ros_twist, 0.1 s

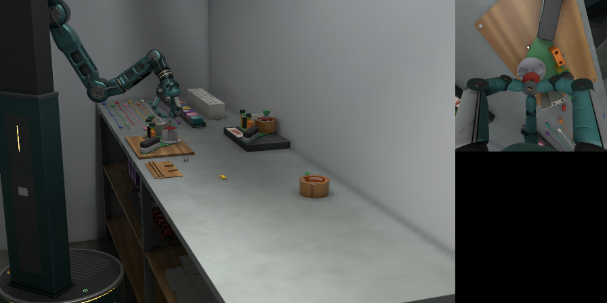R 250 -407 918, 0 -1 -100, 30 95 -1, 23, tips 0 -22 137, 17 10 137, -16 9 137. Base. Camera -2024 -1818 1526, 86 43 -27, 45 -89 0

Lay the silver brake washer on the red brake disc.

twist: {linear: {x: 0.025, y: 0.015, z: -0.036}, angular: {x: 0.00, y: 0.00, z: 0.00}}
gripper: {position: 0.008}
thumb: {thumb_x: 0.000, thumb_y: 0.000, thumb_z: 0.000}
index: {index_x: 0.000, index_y: 0.000, index_z: 0.000}
middle: {middle_x: 0.000, middle_y: 0.000, middle_z: 0.000}
cmd_vel: {linear: {x: 0.000, y: 0.000}, angular: {z: 0.00}}
